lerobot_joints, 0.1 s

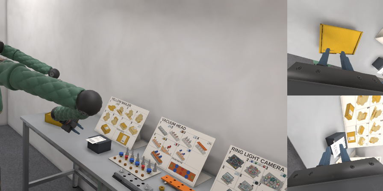R joints 78 69 -120 139 1 -68 11, 570 -295 993, 75 -1 -66, 66 -1 75, 28. L joints 92 55 -111 110 89 -61 68, 724 248 1036, 5 -20 -98, 23 -95 21, 35. Torso joints 853. Base. Camera -450 -1721 1704, 72 64 -25, 68 -72 11
{"right_j1.pos": 78.1, "right_j2.pos": 68.7, "right_j3.pos": -119.8, "right_j4.pos": 139.3, "right_j5.pos": 1.0, "right_j6.pos": -68.5, "right_j7.pos": 10.5, "right_grip.pos": 25, "left_j1.pos": 92.4, "left_j2.pos": 54.7, "left_j3.pos": -110.8, "left_j4.pos": 110.4, "left_j5.pos": 89.0, "left_j6.pos": -60.6, "left_j7.pos": 68.1, "left_grip.pos": 32, "t1.pos": 852.7, "forward.pos": 0.0, "left.pos": 0.0, "turn_left.pos": 0.0}

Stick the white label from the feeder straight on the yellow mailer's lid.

{"right_j1.pos": 71.2, "right_j2.pos": 73.7, "right_j3.pos": -121.0, "right_j4.pos": 137.1, "right_j5.pos": -24.4, "right_j6.pos": -66.7, "right_j7.pos": 19.4, "right_grip.pos": 25, "left_j1.pos": 92.1, "left_j2.pos": 54.5, "left_j3.pos": -110.2, "left_j4.pos": 108.2, "left_j5.pos": 89.4, "left_j6.pos": -60.8, "left_j7.pos": 68.7, "left_grip.pos": 32, "t1.pos": 851.1, "forward.pos": 0.0, "left.pos": 0.0, "turn_left.pos": 0.0}
